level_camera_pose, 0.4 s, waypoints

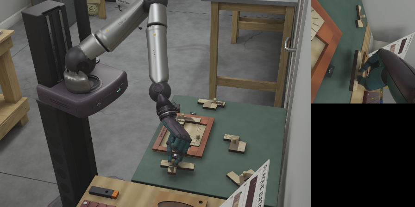R 14 929 1058, -31 77 -55, 84 -5 -55, 1, tips 15 34 124, 16 57 126, 6 44 66, -10 41 59, -22 41 53. Base. Camera 982, -3 55 83, 100 5 0
R503732514469577445584495445001t500500500i500500500m500500500r500500500l500500500 B500500500

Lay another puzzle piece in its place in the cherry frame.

R503726519477578441590494457000t501505499i500495498r500500501
